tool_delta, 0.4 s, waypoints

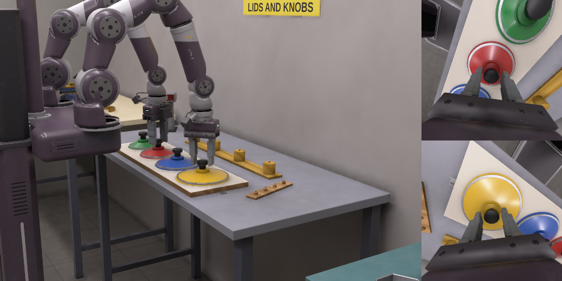R -27 444 1581, 1 100 1, -95 1 30, 42. L -182 444 1851, 0 100 0, 65 0 76, 42. Base. Camera 512, 0 24 97, 100 1 0

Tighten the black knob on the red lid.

R492483470498500490540 L500500501500500496483 B500500500
